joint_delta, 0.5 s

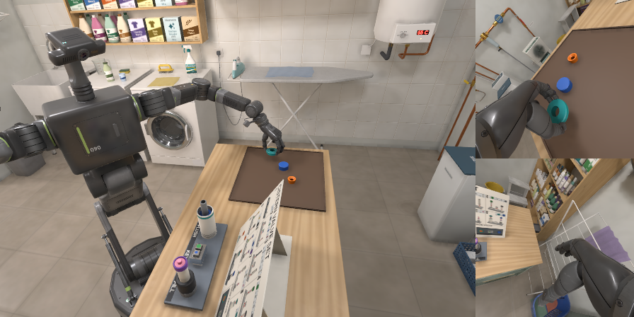R joints 113 43 -70 78 -103 97 -147, 542 -268 1320, 0 0 -100, 100 0 0, 96, tips 15 -12 123, 21 106 124, 4 106 125, -13 107 122, -28 104 102. L joints 109 119 -119 92 83 -41 -5, 246 679 914, 0 0 -100, -94 -34 0, 50, tips 15 -14 124, 24 -78 125, 6 -80 125, -10 -40 63, -21 -39 57. Torso joints 348. Base. Camera 1071 -82 1654, -68 46 -57, 59 80 -6

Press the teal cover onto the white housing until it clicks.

R501499500499500501500500 L479477572727321384804485t504459488i498522496m500522494r500500495l500500496 T499 B500500500
